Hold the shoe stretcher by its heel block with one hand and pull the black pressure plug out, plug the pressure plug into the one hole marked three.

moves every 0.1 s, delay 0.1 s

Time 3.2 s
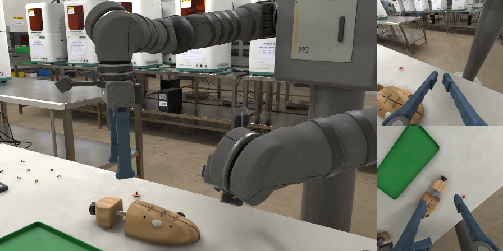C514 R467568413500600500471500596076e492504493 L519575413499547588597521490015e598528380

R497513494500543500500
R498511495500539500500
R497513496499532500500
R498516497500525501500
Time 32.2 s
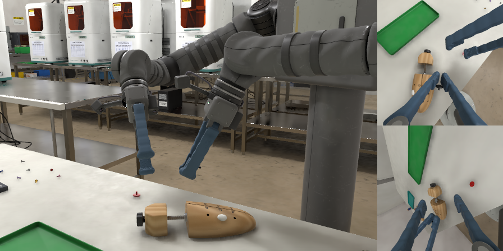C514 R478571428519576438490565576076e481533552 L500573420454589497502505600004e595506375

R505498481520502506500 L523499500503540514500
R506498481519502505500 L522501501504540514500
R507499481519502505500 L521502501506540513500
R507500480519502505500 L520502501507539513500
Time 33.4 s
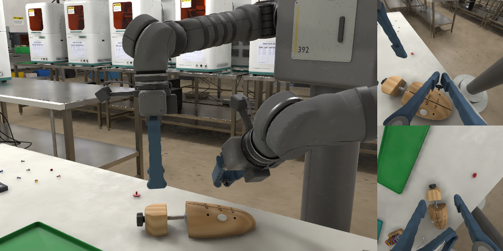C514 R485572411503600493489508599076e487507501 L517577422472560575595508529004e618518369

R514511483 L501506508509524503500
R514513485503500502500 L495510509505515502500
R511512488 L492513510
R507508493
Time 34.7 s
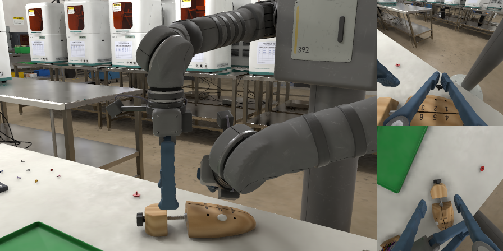C514 R491579404500600500490500599076e497507488 L516581426492552585599510503004e600523377

R500530500
R500518500
hold
R500503500
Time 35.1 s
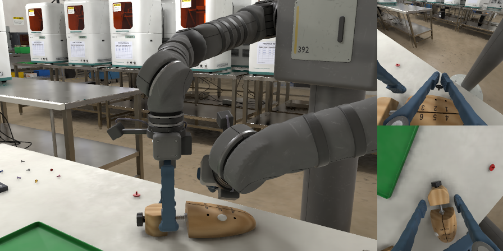C514 R491589404500600500490500600076e500512487 L516581426492552585599510503004e600523377

R500501500500500500460
R500501500500500500460
R500500500500500500460
R500500500500500500460
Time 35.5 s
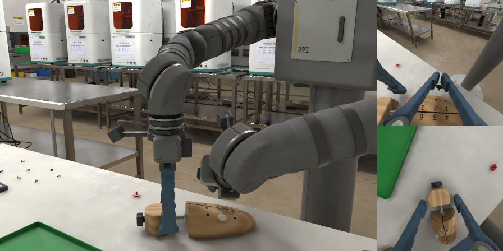C514 R491589404500600500490500600071e500513486 L516581426492552585599510503004e600523377

R500500500500500500460
R500500500500500500490
R500500500500500500490
R500500500500500500490
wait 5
R500502500 L494500499
R501505500 L487500497
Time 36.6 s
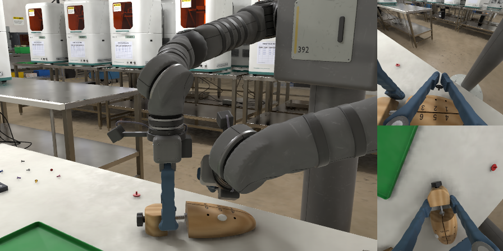C514 R491589404500600500490500600050e500513486 L516581426492552585599510503004e600523377

R501508500 L481503495
R502510500 L480506492
L484508491
L489509491
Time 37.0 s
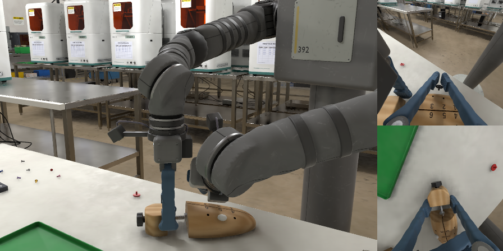C514 R491590404499600500490500600050e500513486 L510582424493552585599510503004e595523380

L494507494
hold
hold
L499501499
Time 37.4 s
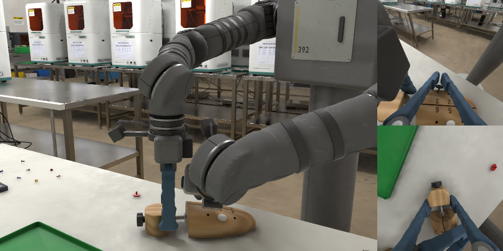C514 R491590404499600500490500600050e500513486 L509584423492552585599510503004e591523382

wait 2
L499501499500501499500
L499502498
L499503497
L499503497
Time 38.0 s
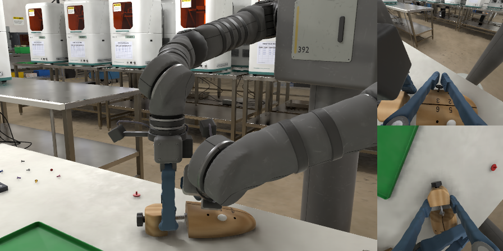C514 R491590404499600500490500600050e500513486 L508584422493552585600509502004e590523383

L499504496
hold
L499504497
hold
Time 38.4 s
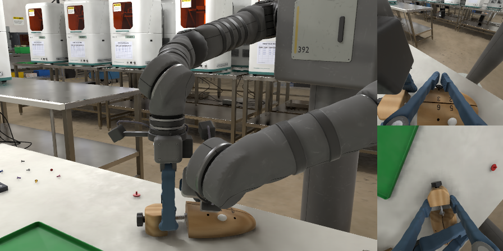C514 R491590404499600500490500600050e500513486 L508585422493552585600509502004e589523384

hold
hold
L498504497500494505500
L496504497501488510500
L495504496501483514500
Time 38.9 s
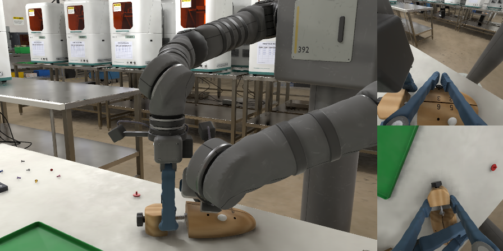C514 R491590404499600500490500600050e500513486 L508585421492552585599510503004e590523383

L494503495501481515500
L494503494502480516500
R502510501 L495503494502481514500
L498504494501491506500
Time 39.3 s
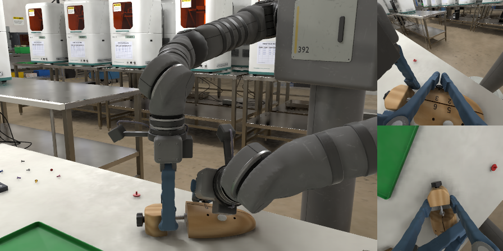C514 R491590404499600500490500600050e500513486 L506585421469548582594525521003e606529378

L502505495500503496500
L504506495499513489500
L505507495498518485500
L505507495498519484500
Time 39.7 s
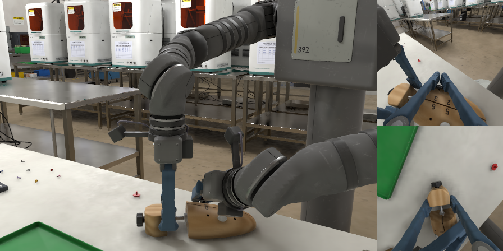C514 R491590404499600500491500600050e500513486 L506585421465546582593527524002e608531377

L505506495498518484500
L503504495498513489500
hold
hold
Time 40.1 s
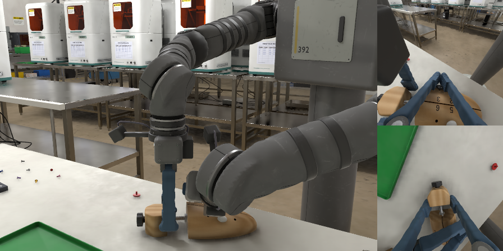C514 R491590404499600500491500600050e501513486 L508586421490551585599511505000e591525383

L500502495
hold
hold
L501503495499504497500
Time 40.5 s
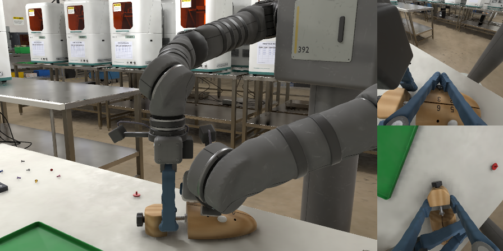C514 R491590404499600500491500600050e500513486 L508586421493552585600510503000e589524384

R501510503500498499500 L502504494499508493500
L503504494498512491500
L504506493498513489500
R501510503 L503504494498512491500
